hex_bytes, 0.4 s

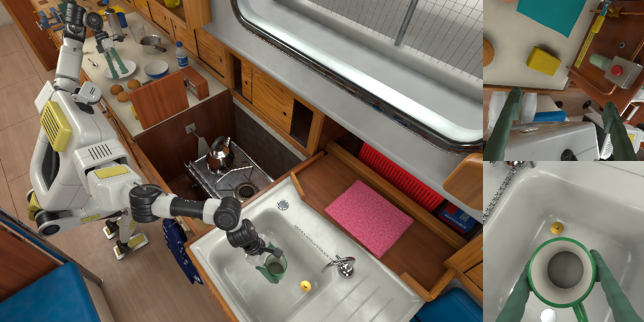R 84 1078 353, 48 87 -15, -30 0 -95, 77. L -642 855 1247, 31 82 -49, 67 -55 -50, 124. Camera 1337, -3 79 62, 100 4 0

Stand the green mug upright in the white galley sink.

5EE80BBAE800800800735800800800800800800000
